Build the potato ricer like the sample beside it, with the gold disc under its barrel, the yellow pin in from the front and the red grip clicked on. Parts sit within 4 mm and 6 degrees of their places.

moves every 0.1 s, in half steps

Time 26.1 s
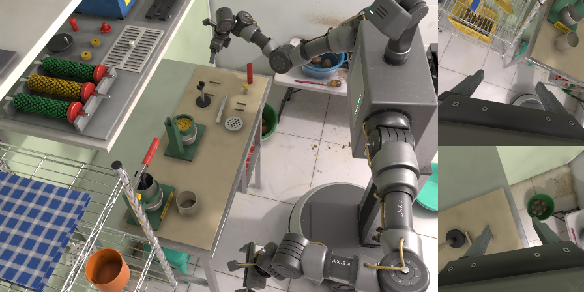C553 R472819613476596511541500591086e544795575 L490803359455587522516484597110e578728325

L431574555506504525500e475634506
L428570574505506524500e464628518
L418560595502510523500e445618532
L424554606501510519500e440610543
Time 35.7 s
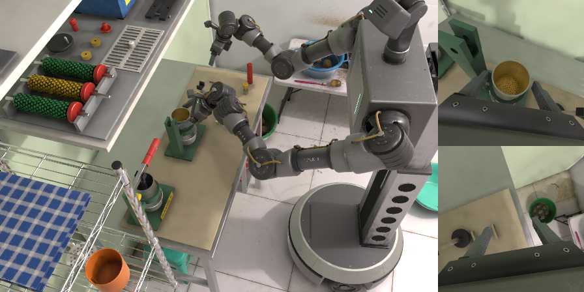C553 R471817607467593516542499591079e545798570 L441804512424564510513500599093e517783439

R493466401519502540500 L550458491
R490464389521502546500 L555460490
R488464391521500546500 L555466490500500500500
R490472407516500540500e555522569 L549480492500502500500
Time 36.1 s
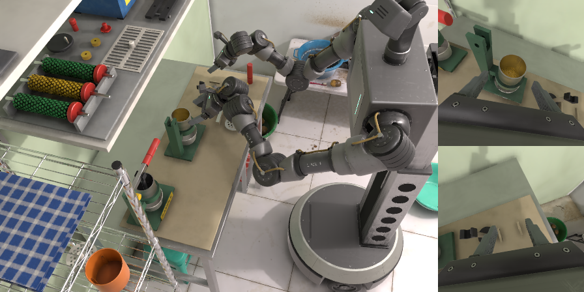C553 R469810584440574530543498590060e559811566 L453796509424564510514500599093e520788437

R488480425512500531500 L540494491
R488484435510498527500 L535504487
R488486435510498527500 L532504489500502500500
R489490444509500523500 L529504492
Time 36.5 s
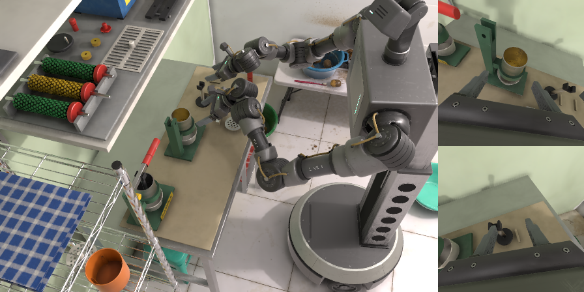C553 R466806570427558536543499590060e562804589 L460796507424564512515500599093e523793435

R489494454510500520500 L523504494
R486496456508500521500 L518506494
R482504468507500517500 L511504495
R477512482507500513500 L505500497
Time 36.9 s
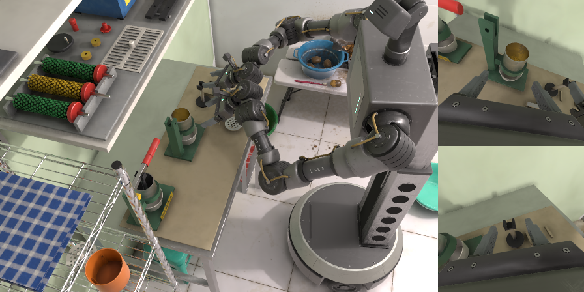C553 R463806561420545539543500590060e551781602 L463797506424564512515500599093e525796434

R480512492504500509500 L502500499
R490506500
R498502501
hold
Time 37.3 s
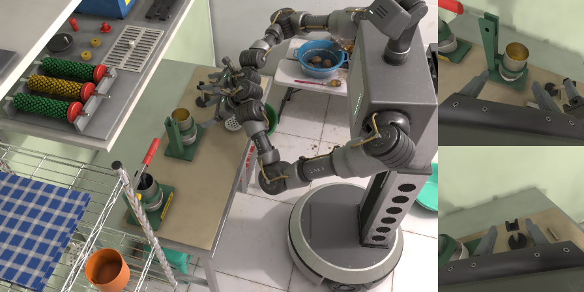C553 R461807561418542540544500590060e545773602 L463797506424564512515500599093e525796434

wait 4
R500498500
hold
hold
R497502500
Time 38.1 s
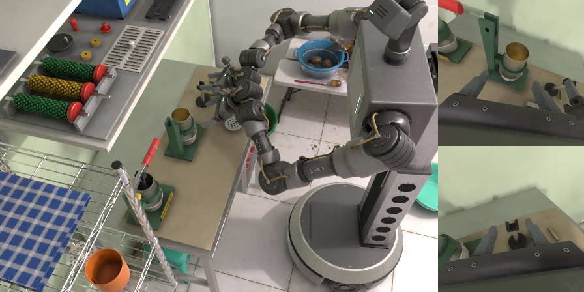C553 R461807561418542540544500590060e546773602 L463797506424564512515500599093e525796434

R488512504
R477524509
R472530513
R472530513
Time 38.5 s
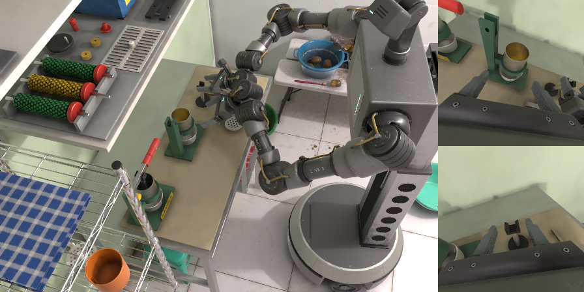C553 R456812563418542540544500590060e542767602 L463797506424564512515500599093e525796434

R477528512
R481524511
R489514508
hold
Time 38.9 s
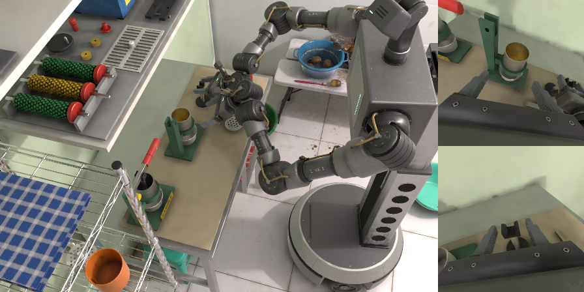C553 R453817565418542540544500590060e539764600 L463797506424564512515500599093e525796434

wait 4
R502500499
hold
hold
hold
R500500500500500500492
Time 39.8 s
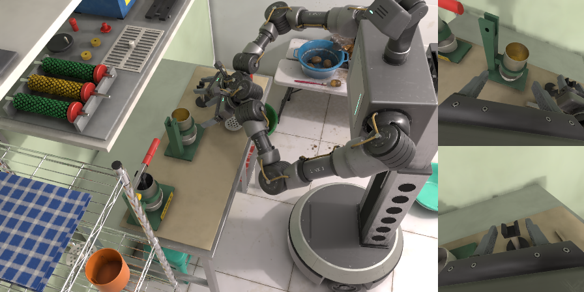C553 R453816565418542540544500590060e540764600 L463797506424564512515500599093e525796434

hold
hold
R500500500500500500492
hold
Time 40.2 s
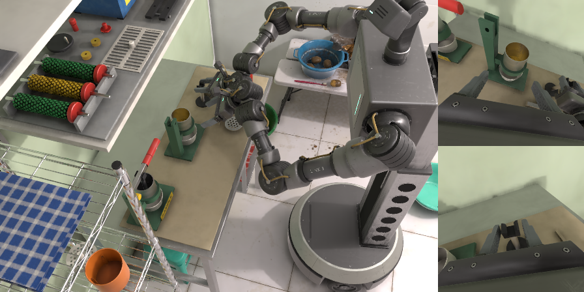C553 R453817565418542540544500590045e540764600 L463797506424564512515500599093e525796434

R500500500500500500492
hold
R502498499500500500492
hold
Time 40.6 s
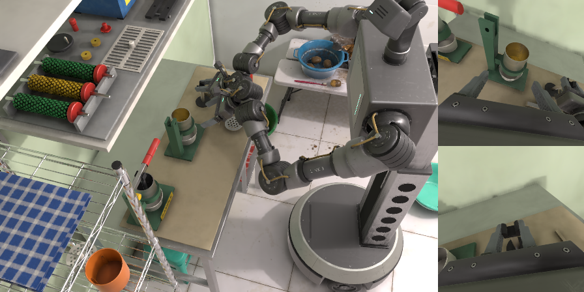C553 R453817565418542540544500590032e540764600 L463797506424564512515500599093e525796434

R500498500500500500492
hold
hold
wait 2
R502478499
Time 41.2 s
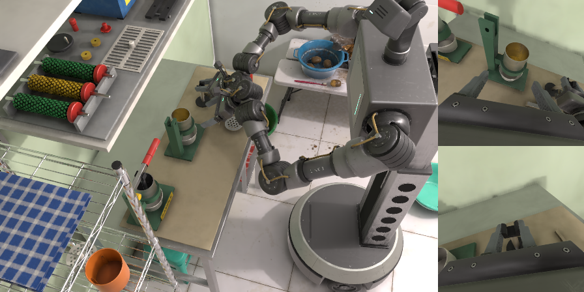C553 R453817565418542539544500590032e540764600 L463797506424564512515500599093e525796434

R499452496500498500500
R496428488500488500500e512492516
R491412474500478500500e505476521
R484398457500464500500e503458525
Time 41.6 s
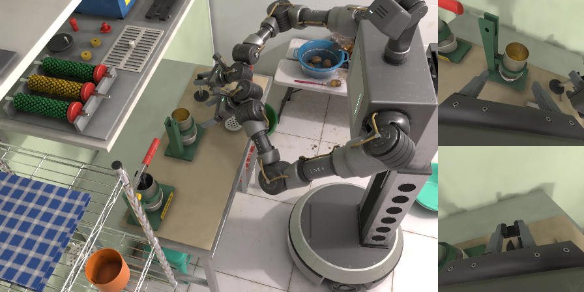C553 R452803562416543533536500593032e542763603 L463797506424564512515500599093e525796434

R480398445500452500500e505440531
R477404438500446500500e505432531
R478412435500444500500e506438525 L500498500500502500500
R481424432498442501500e508450521
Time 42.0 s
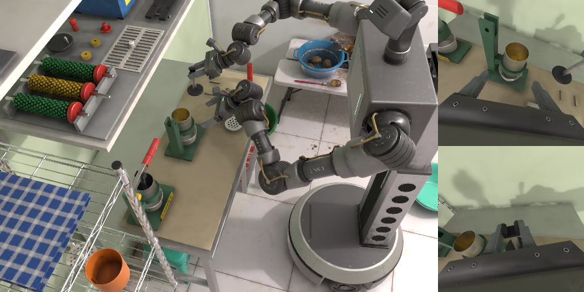C553 R448783550410543500500500600032e543750609 L463797506424564512516500599093e525796434

R481432432500440503500 L502500499
R481442432501442502500
R484450433500442500500
R485458432500440500500
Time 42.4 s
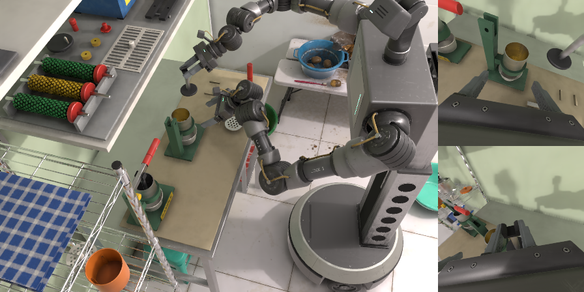C553 R444770535418543463459500591032e542743609 L463797506424564512516500599093e525796434

R487468433500442500500
R486474436498442501500
R489484437500442500500e459476450
R489496437500444500500e453472438
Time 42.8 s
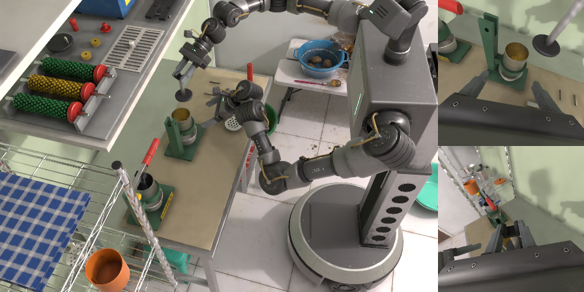C553 R441766522441543432425500566032e536739602 L463797506424564512516500599093e525796434

R490506441500446500500
R493522449500452500500
R495530459500462500500
R499536474498476501500
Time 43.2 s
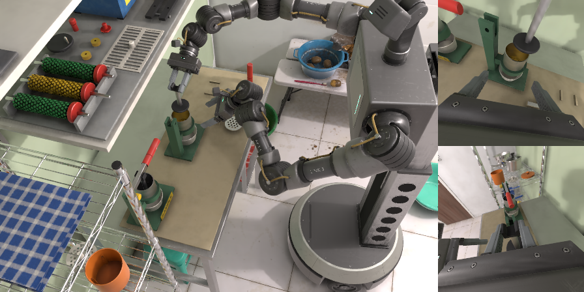C553 R439769511468543416407500536032e526736585 L463797506424564512516500599093e525796434

R501532487498488501500
R502520496500494500500
R502506499
hold
